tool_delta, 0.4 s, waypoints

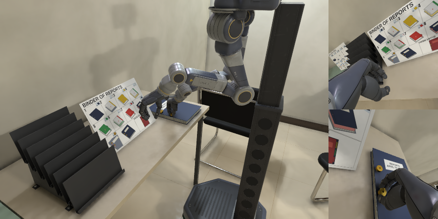R 43 697 1264, 0 100 0, -47 0 88, 15, tips 13 33 123, 22 62 125, 4 65 125, -13 60 121, -28 62 110. L -59 499 889, 0 100 0, 98 0 -19, 20, tips 15 -29 124, 21 -64 126, 4 -64 125, -12 -65 122, -28 -67 109. Base. Camera 739, 0 47 88, 100 1 0

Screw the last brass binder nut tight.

R498501499500500535486t511524490i497488496m500491496r500500500l501501500 L500500500500500500499t500500500i500500500m500500500l500500500 B500500500
